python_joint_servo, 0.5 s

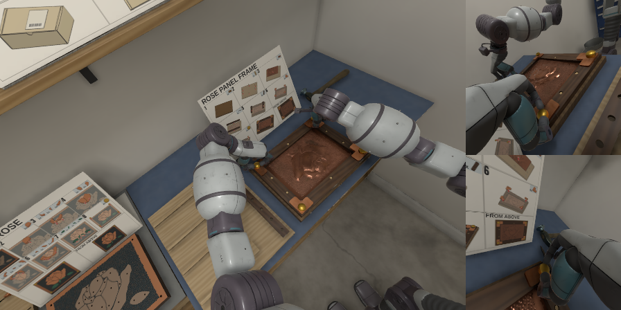R joints 36 13 -27 89 -14 -92 66, 750 -193 847, 4 -3 -100, 71 -71 4, 8, tips 21 38 133, 27 77 135, 9 55 81. L joints 55 25 -43 65 85 -87 -86, 712 134 848, -1 -5 -100, 30 95 -5, 8, tips 26 -37 133, 27 -77 135, 9 -54 81. Torso joints 557. Base. Camera 341 328 1607, 52 -16 -84, -52 -84 -16
right.servo_j([0.634, 0.226, -0.466, 1.551, -0.238, -1.606, 1.147])
right.gripper.move(0.008)
right.move_thumb(0.021, 0.038, 0.133)
right.move_index(0.027, 0.077, 0.135)
right.move_middle(0.009, 0.055, 0.081)
left.servo_j([0.968, 0.439, -0.755, 1.128, 1.483, -1.527, -1.497])
left.gripper.move(0.008)
left.move_thumb(0.026, -0.037, 0.133)
left.move_index(0.027, -0.077, 0.135)
left.move_middle(0.009, -0.054, 0.081)
torso.move(0.557)
base.move(0.000, 0.000, 0.000)

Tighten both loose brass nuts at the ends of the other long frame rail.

right.servo_j([0.653, 0.178, -0.449, 1.507, -0.314, -1.689, 1.243])
right.gripper.move(0.000)
right.move_thumb(0.026, 0.054, 0.126)
right.move_index(0.029, 0.063, 0.128)
right.move_middle(0.009, 0.056, 0.079)
left.servo_j([1.015, 0.405, -0.789, 1.050, 1.495, -1.620, -1.636])
left.gripper.move(0.000)
left.move_thumb(0.026, -0.053, 0.126)
left.move_index(0.030, -0.062, 0.128)
left.move_middle(0.009, -0.055, 0.079)
